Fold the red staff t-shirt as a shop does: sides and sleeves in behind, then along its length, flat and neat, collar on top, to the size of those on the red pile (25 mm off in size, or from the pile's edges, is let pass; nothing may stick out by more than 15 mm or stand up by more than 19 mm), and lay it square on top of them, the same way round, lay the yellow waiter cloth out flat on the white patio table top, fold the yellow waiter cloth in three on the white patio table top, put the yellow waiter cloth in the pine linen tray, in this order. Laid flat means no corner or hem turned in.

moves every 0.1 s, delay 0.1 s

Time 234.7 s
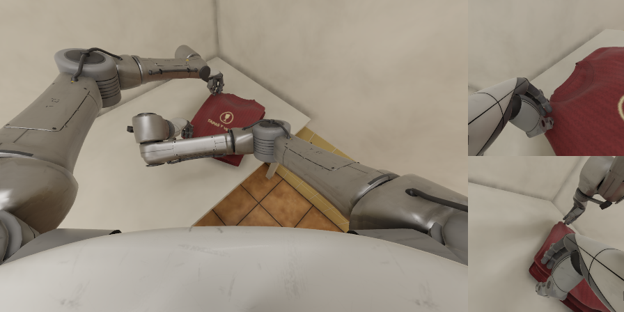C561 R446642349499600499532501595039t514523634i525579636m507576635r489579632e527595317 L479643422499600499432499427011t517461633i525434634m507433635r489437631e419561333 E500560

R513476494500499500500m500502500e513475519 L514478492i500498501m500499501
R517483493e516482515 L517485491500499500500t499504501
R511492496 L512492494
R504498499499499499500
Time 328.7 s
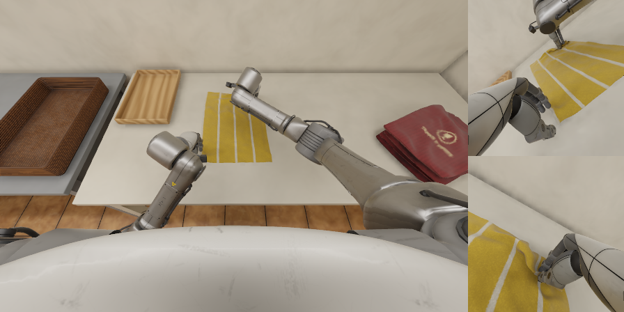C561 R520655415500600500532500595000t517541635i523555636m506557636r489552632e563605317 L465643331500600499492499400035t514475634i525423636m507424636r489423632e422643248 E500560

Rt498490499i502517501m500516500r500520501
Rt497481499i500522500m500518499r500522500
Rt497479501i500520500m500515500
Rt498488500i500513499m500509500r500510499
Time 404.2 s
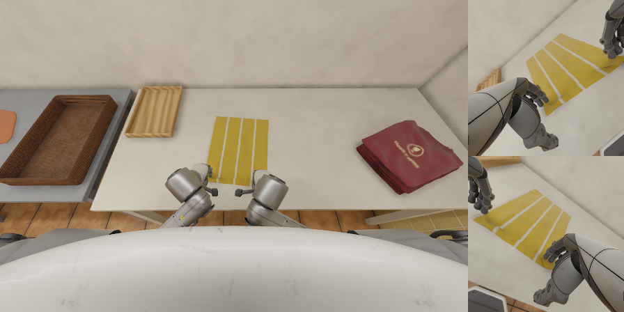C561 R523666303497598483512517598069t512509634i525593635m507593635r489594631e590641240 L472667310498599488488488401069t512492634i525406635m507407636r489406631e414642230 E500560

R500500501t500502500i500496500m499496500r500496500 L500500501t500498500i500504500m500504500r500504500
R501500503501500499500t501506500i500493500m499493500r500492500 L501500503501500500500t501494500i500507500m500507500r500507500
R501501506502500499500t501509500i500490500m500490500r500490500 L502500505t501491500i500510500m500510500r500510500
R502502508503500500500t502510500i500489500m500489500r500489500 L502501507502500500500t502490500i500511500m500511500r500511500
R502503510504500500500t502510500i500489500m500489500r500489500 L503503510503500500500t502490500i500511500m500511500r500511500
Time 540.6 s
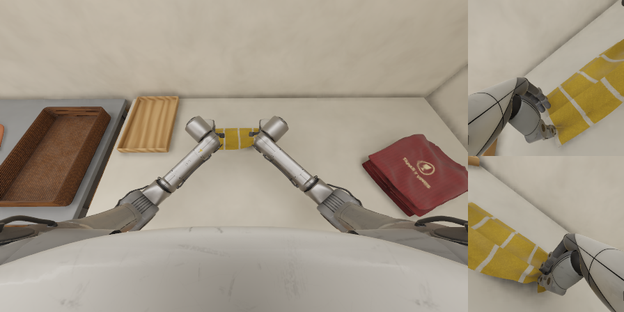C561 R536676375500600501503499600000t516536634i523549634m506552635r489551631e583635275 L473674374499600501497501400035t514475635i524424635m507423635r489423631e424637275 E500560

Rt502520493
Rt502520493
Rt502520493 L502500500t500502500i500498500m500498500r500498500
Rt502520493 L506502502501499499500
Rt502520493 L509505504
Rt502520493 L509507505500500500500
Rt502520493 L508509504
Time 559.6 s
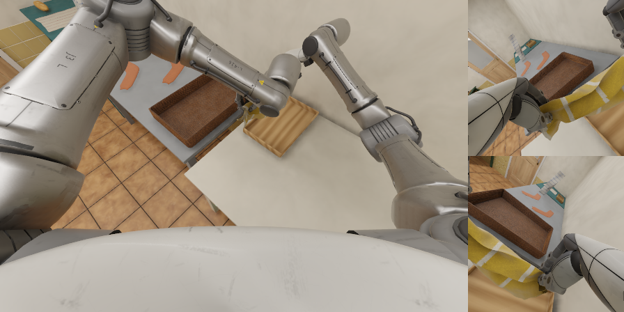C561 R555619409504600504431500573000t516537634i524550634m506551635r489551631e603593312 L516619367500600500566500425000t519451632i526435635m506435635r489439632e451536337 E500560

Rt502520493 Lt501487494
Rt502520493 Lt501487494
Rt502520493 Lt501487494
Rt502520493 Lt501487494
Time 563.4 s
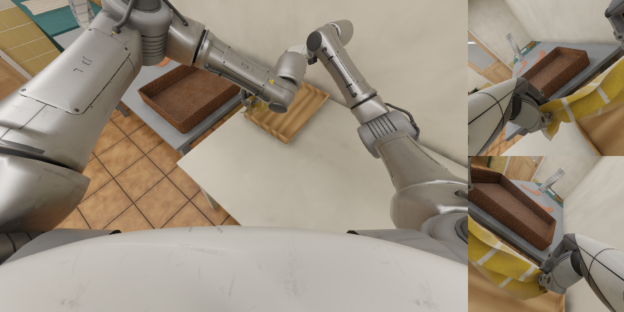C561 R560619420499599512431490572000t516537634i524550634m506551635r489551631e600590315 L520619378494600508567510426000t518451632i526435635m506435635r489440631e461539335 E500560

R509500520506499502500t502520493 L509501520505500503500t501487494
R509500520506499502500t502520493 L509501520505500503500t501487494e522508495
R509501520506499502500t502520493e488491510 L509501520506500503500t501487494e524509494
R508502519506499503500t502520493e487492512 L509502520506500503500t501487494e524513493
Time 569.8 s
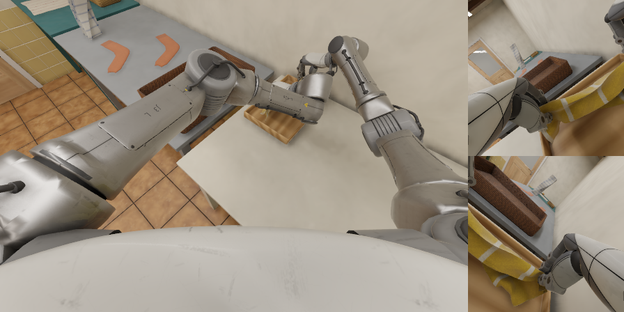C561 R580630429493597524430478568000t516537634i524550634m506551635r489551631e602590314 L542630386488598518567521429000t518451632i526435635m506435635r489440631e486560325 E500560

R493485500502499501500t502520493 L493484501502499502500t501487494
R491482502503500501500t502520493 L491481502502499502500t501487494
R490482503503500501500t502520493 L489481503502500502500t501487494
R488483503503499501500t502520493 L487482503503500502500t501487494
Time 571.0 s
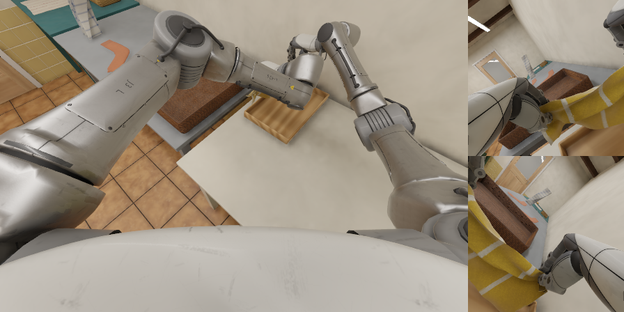C561 R564614437490592538429467562000t516537634i524550634m506551635r489551631e596589318 L525614395479594527565534432000t518451632i526435635m506435635r489440631e472547332 E500560

R481497508503500498500t502520493 L481498509t501487494
R480498508t502520493 L480499509t501487494
R481499508501500499500t502520493 L480499508t501487494
R480499508502500499500t502520493 L481500509t501487494
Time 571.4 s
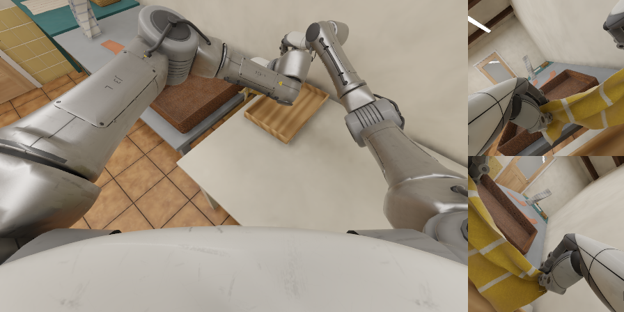C561 R556614442492591540428467562000t516537634i524550634m506551635r489551631e590587322 L517613399478594527565535432000t518451632i526435635m506435635r489440631e466547334 E500560

R481500508502500498500t502520493 L482501509t501487494e491499502
R483503509t502520493 L483502510t501487495
R486505508t502520493 L486505509t501487495
R490510505t502520493 L490510506t501487494
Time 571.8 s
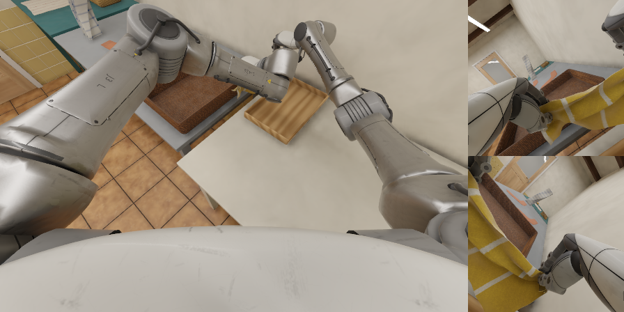C561 R549617446493591541428467561000t516537634i524550634m506551635r489551631e583585325 L510616404478594527565535432000t518451632i526435635m506435635r489440631e461548335 E500560

R495509503t502520493 L494510503t501487494
R497507500t502520493 L497508500t501487494
R498503498t502520493 L498504499t501487494
Rt502520493 Lt501487494
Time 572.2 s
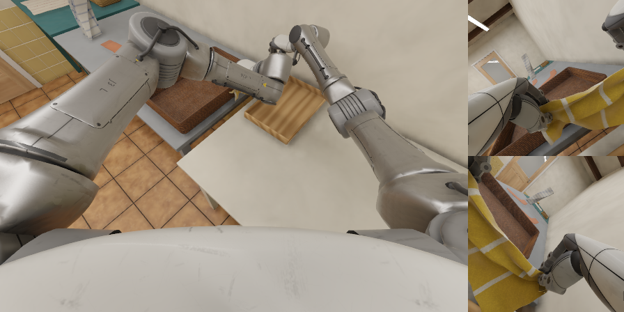C561 R548620448493591541428467561000t516537634i524550634m506551635r489551631e580585326 L509620405478594527565535432000t518451632i526435635m506435635r489440631e461550335 E500560

Rt502520493 Lt501487494
Rt502520493 Lt501487494
Rt502520493 Lt501487494
Rt502520493 Lt501487494
Rt502520493 Lt501487494
R498497498t502520493 Lt501487494
Rt502520493 L498498499t501487495
R496496499500499500500t502520493 L498497499t501487495
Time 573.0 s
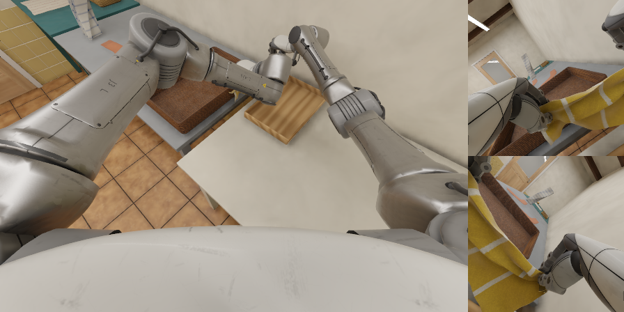C561 R547620448493591541428467561000t516537634i524550634m506551635r489551631e580585326 L509620405478594527565535432000t518451632i526435635m506435635r489440631e461550335 E500560

R494494501t502520493 L497496500500499499500t501487494
R491493502501498499500t502520493 L496496500t501487494
R490494502t502520493 L495497500500498499500t501487494
R490499501502498499500t502520493 L495501499500498500500t501487494
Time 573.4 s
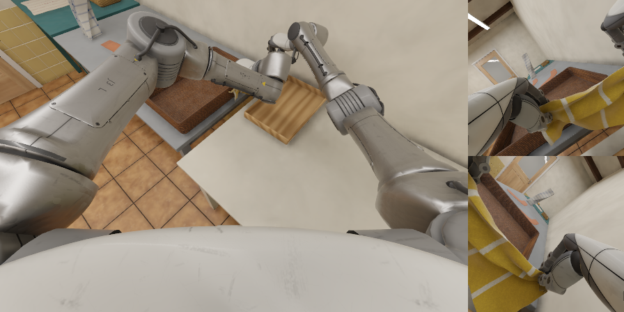C561 R545618449493591542426467559000t516537634i524550634m506551635r489551631e577581328 L508619406479594527566534433000t518451632i526435635m506435635r489440631e460550335 E500560

R492504500502497498500t502520493 L496505499500498500500t501487494
R496508499t502520493 L498508499t501487494
R498509497t502520493 L499509498t501487494
R500509495t502520493 L499509497t501487494
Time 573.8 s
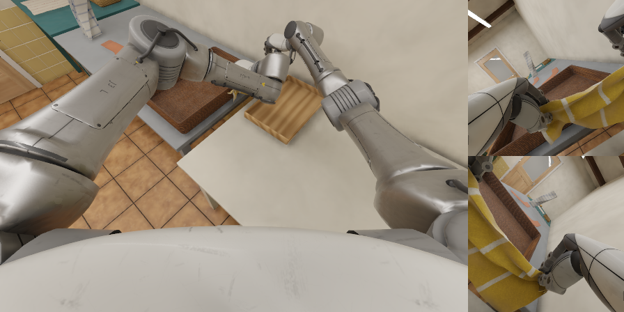C561 R543621450494590543424468557000t516537634i524550634m506551635r489551631e574581329 L507622406478594526568534435000t518451632i526435635m506435635r489440631e461552335 E500560

R502507495500501501500t502520493 L500507497t501487494
R502504495t502520493 L501504498t501487494
R501502495499501501500t502520493 L501502498t501487494
Rt502520493 Lt501487494
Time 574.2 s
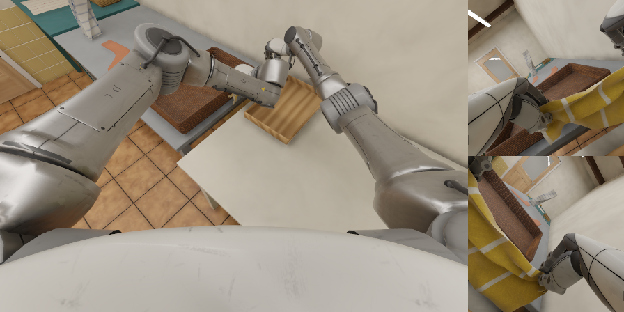C561 R544625450493590543425467557000t516537634i524550634m506551635r489551631e574583328 L507625405478594526568534435000t518451632i526435635m506435635r489440631e462554335 E500560

Rt502520493 Lt501487495
Rt502520493 Lt501487495
Rt502520493 Lt501487494
Rt502520493 Lt501487494
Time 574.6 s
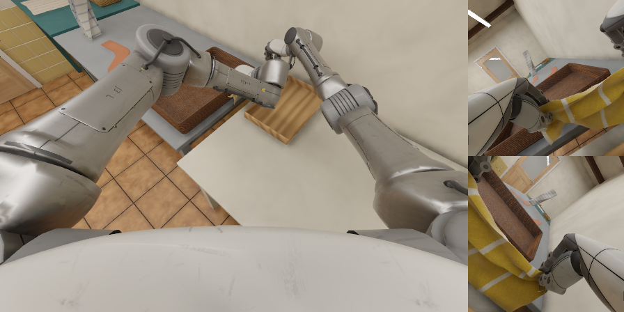C561 R544625449493590542426467558000t516537634i524550634m506551635r489551631e574583328 L507625405478594526568534435000t518451632i526435635m506435635r489440631e462554335 E500560

Rt502520493 Lt501487494
Rt502520493 Lt501487494
R499498496t502520493 Lt501487494
Rt502520493 Lt501487494
R500498496t502520493 Lt501487494
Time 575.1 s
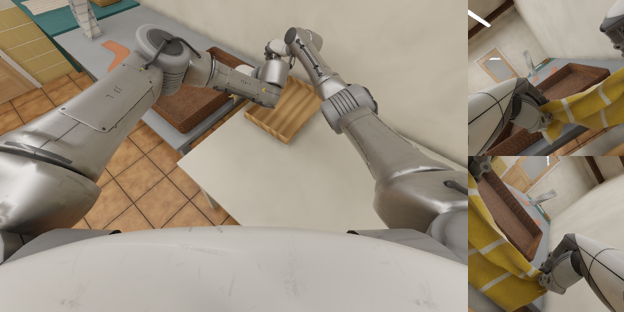C561 R544625449493590542426467558000t516537634i524550634m506551635r489551631e575583328 L507625405478594526568534435000t518451632i526435635m506435635r489440631e462554335 E500560

Rt502520493 Lt501487494
Rt502520493 Lt501487494
Rt502520493 Lt501487494
Rt502520493 Lt501487494
R499499497t502520493 L499500499t501487494
R500500497501500499500t502520493 L501502500t501487495
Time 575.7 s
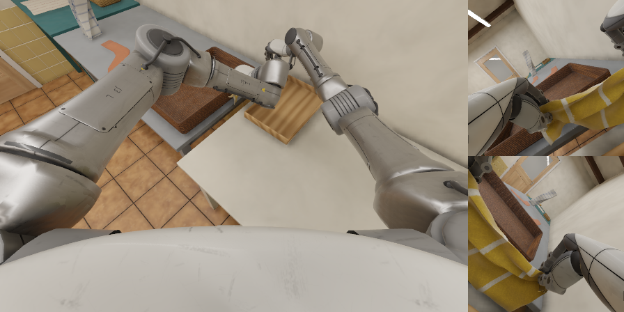C561 R544625449493590542426467558000t516537634i524550634m506551635r489551631e575583328 L507625405478594526568534435000t518451632i526435635m506435635r489440631e462555335 E500560

R503501498502500499500t502520493 L503505500t501487495
R506503498503500499500t502520493 L504506501t501487494e512506497
R507505497503501499500t502520493 L505508501t501487494
R508506497503501499500t502520493 L507509500501501500500t501487494
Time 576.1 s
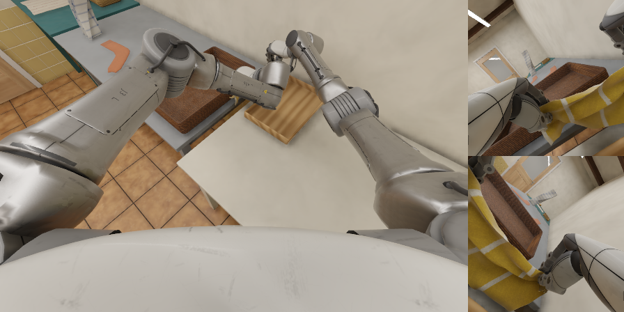C561 R547627449494589545425466557000t516537634i524550634m506551635r489551631e577585326 L510628406478594526568534435000t518451632i526435635m506435635r489440631e466556334 E500560

R509505497t502520493 L508509500t501487494
R510507496502500500500t502520493 L508509499500501500500t501487494
R510507495502501500500t502520493 L508507498500501500500t501487494
R510506495t502520493 L509506497t501487494
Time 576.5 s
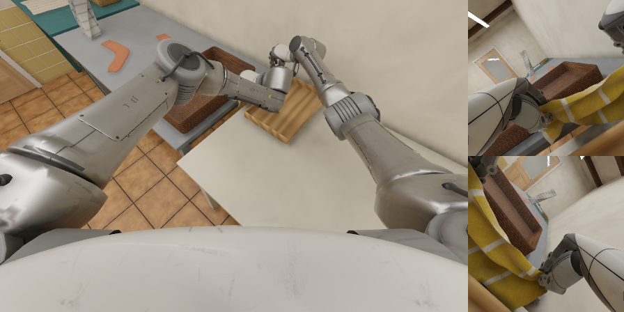C561 R551630449495588548426465557000t516537634i524550634m506551635r489551631e579588325 L514632406478594527567534434000t518451632i526435635m506435635r489440631e470560332 E500560

R510505494500501500500t502520493 L508505496501501500500t501487494
R510506492t502520493 L508504495t501487494
R510506492t502520493 L508504495500501500500t501487494
R510505493500501500500t502520493 L509504494t501487494
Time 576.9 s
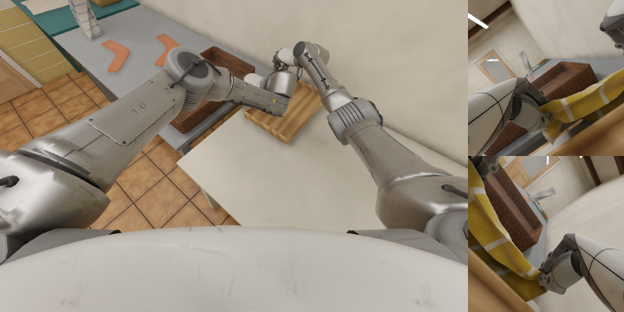C561 R556633447495588548426464557000t516537634i524550634m506551635r489551631e582590323 L518635405478594527566535433000t518451632i526435635m506435635r489440631e474563330 E500560

R510504492499501500500t502520493 L510503494t501487494e512513492
R511503492t502520493 L510503494t501487495e511515491
R510503492498500499500t502520493 L509503493t501487495
R510503491497501500500t502520493 L509503492t501487494
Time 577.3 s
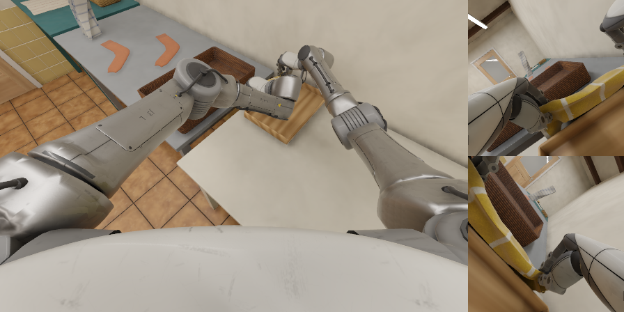C561 R561636445496589546427466559000t516537634i524550634m506551635r489551631e585592321 L522637403478594527566534433000t518451632i526435635m506435635r489440631e478567327 E500560

R510502491497501500500t502520493 L510503492t501487494
R511502491497500500500t502520493 L509503492t501487494
R510502490498500500500t502520493 L510503490t501487494
R509502490498501501500t502520493 L509503490500500499500t501487494
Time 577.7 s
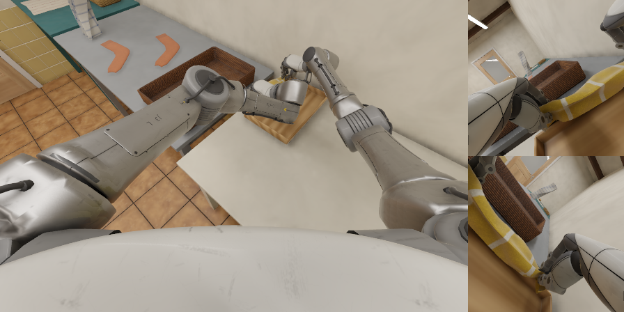C561 R566638442496590543427468561000t516537634i524550634m506551635r489551631e589593319 L527639400478594527566535433000t518451632i526435635m506435635r489440631e482570325 E500560

R509502490497501501500t502520493 L509503490t501487494
R509501490497500501500t502520493 L508503490499501499500t501487494
R508501491497500501500t502520493 L507502491498501499500t501487494
R507501492497500501500t502520493 L506502492499500498500t501487494
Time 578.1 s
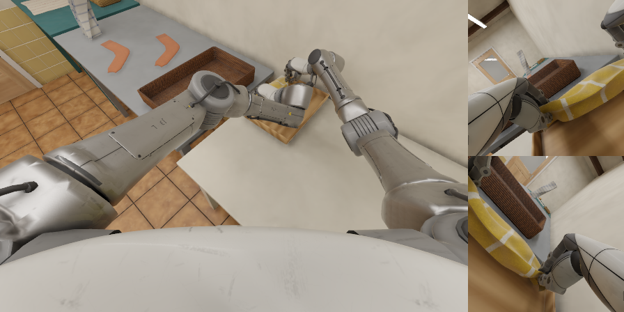C561 R570639438495592539428469563000t516537634i524550634m506551635r489551631e592594317 L531640396480594526566533432000t518451632i526435635m506435635r489440631e485571323 E500560

R505500493t502520493 L504501494t501487494
R502500495499500500500t502520493 L502500496t501487494
R500499497t502520493 L500499497499500500500t501487494
Rt502520493 Lt501487494
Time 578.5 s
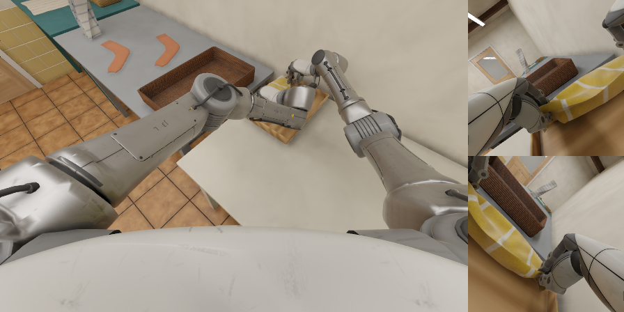C561 R572640437494593537428470563000t516537634i524550634m506551635r489551631e593594316 L533641395481595525566531432000t518451632i526435635m506435635r489440631e486572322 E500560

Rt502520493 Lt501487495
Rt502520493 Lt501487495
Rt502520493 Lt501487494
Rt502520493 Lt501487494
Rt502520493 Lt501487494
R499499499t502520493 L498498498t501487494
Rt502520493 Lt501487494
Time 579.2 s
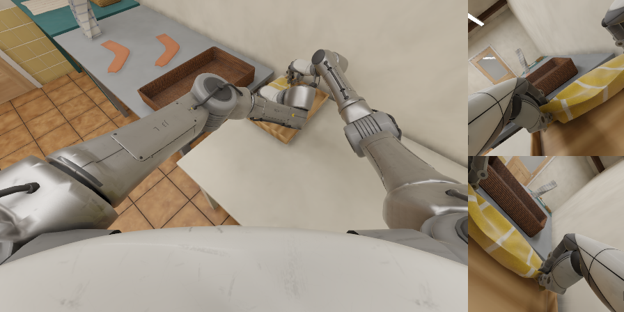C561 R572640437494593537428470563000t516537634i524550634m506551635r489551631e593594316 L533641395481595525566531432000t518451632i526435635m506435635r489440631e486571322 E500560

Rt502520493 Lt501487494
Rt502520493 Lt501487494
Rt502520493 Lt501487494
Rt502520493 Lt501487494
R500498497499500500500t502520493 L500499497500500499500t501487494
R502498495498501499500t502520493 L502499495499500498500t501487494
R505499492497501498500t502520493 L504499492498500498500t501487494
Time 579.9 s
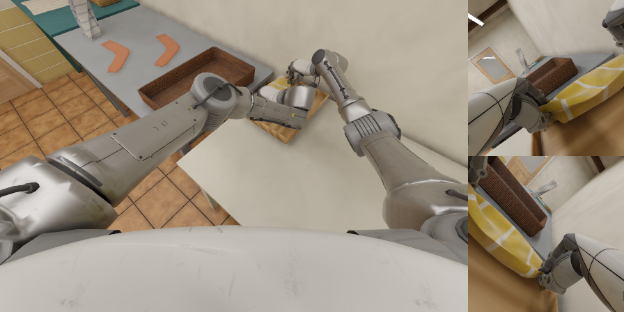C561 R573640436494593536429471564000t516537634i524550634m506551635r489551631e594594316 L534641394482595525567530432000t518451632i526435635m506435635r489440631e486571323 E500560

R507500490496501498500t502520493 L507500490496500497500t501487494
R508499490495501498500t502520493 L509500489495501496500t501487494
R510499490495501497500t502520493 L508500489495501495500t501487495
R510499490494501496500t502520493 L508500490495500495500t501487495
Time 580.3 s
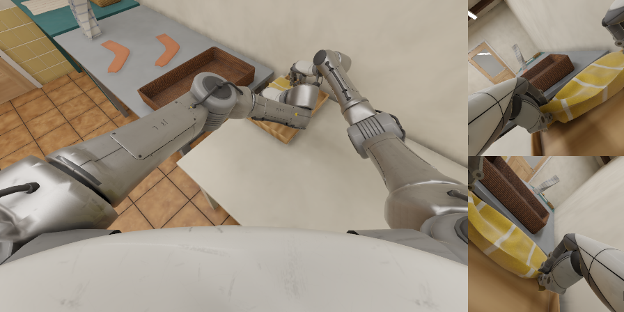C561 R576641433498595530429477567000t516537634i524550634m506551635r489551631e596594315 L537642391487597519567523430000t518451632i526435635m506435635r489440631e485571323 E500560

R508499490494501496500t502520493 L509500490495500495500t501487494
R508499490494502496500t502520493 L508499490495500495500t501487494e502495499
R509499490493502495500t502520493 L507499490494500494500t501487494e500496501
R508498491493501495500t502520493e501489505 L507498491494501494500t501487494
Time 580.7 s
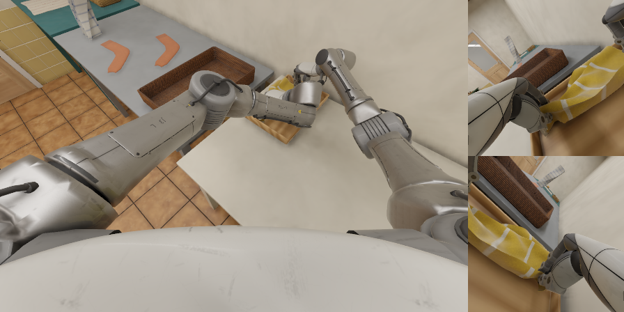C561 R581642429504598521429488570000t516537634i524550634m506551635r489551631e599593315 L542642387494599511569512428000t518451632i526435635m506435635r489440631e485569324 E500560

R506498491494501496500t502520493 L507498491495501495500t501487494
R506499491494501496500t502520493 L506499492495500495500t501487494
R507500491494501495500t502520493 L506499491494500494500t501487494
R507499492494501495500t502520493 L506499492494500494500t501487494e500497500
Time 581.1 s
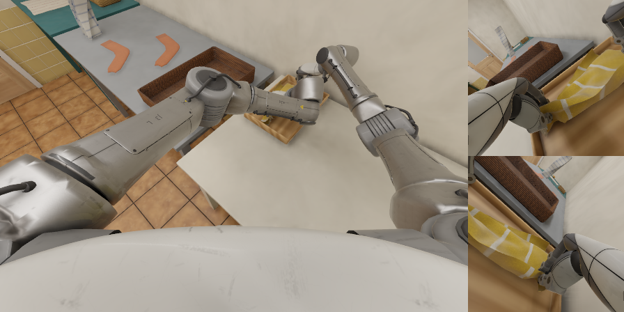C561 R585642425511599511430500571000t516537634i524550634m506551635r489551631e600590315 L546642383502600503569500427000t518451632i526435635m506435635r489440631e483569325 E500560

R506499492494501495500t502520493 L506499492494500495500t501487494e502494499
R506499492494501495500t502520493 L506499492495501495500t501487494e504494501
R507499491494501495500t502519493 L506498493495501494500t501487494e502496502
R507499491494502495500t502519493 L506499493494500494500t501486494
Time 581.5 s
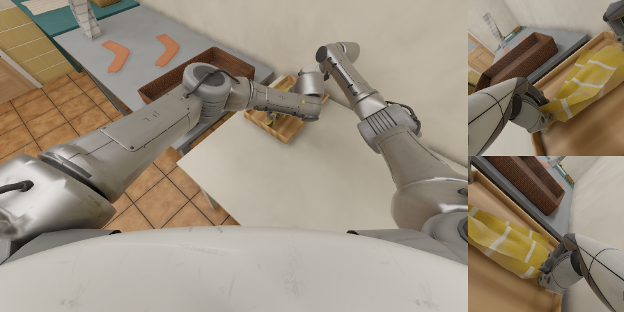C561 R588642422518598503432511572000t516537634i524550634m506551635r489551631e600588317 L550642379510599494568489427000t518451632i526435635m506435635r489440631e483566326 E500560

R506499492494502495500t502519493 L504499493494500495500t501486494
R505499494495501495500t502519493 L504500494495500495500t501487494e500499499
R503499495496500496500t502519493 L503500495497500496500t501487494e502496500
R501499495497500498500t502519493 L501499496498500498500t501486494e503495499
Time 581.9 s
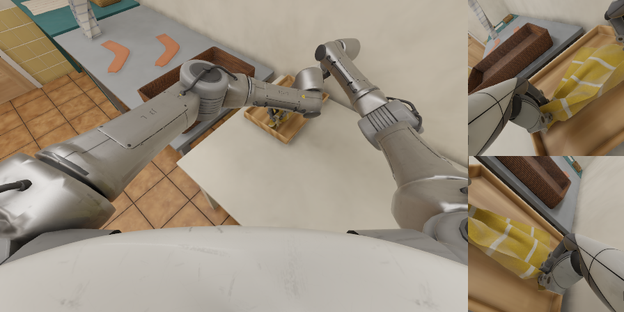C561 R592642419525597494434522572000t516537634i524550634m506551635r489551631e599586318 L552643377518597487567478429000t518451632i526435635m506435635r489440631e482565326 E500560

Rt502519493 Lt501486494e503497498
R500498498t502519493 Lt501486494
Rt502519493 Lt501486494
Rt502519493 Lt501486494
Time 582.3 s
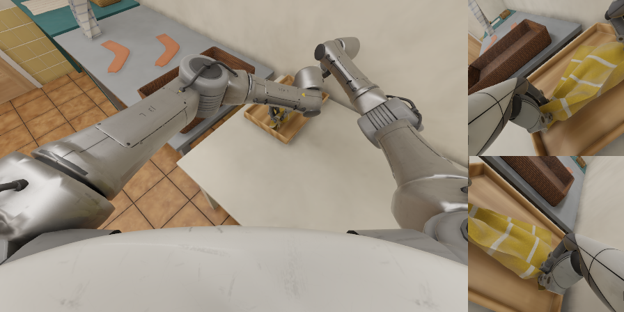C561 R592643418526596492434524572000t516537634i524550634m506551635r489551631e599585318 L553643376519597485566477429000t518451632i526435635m506435635r489440631e482564326 E500560

Rt502519493 Lt501486494
Rt502519493 Lt501486494
Rt502519493 Lt501486494
Rt502519493 Lt501486494
Rt502519493 L499499498500500499500t501486494
R500498497500500499500t502519493 L500499497t501486494
R501498496499500499500t502519493 L501498497499500499500t501486494
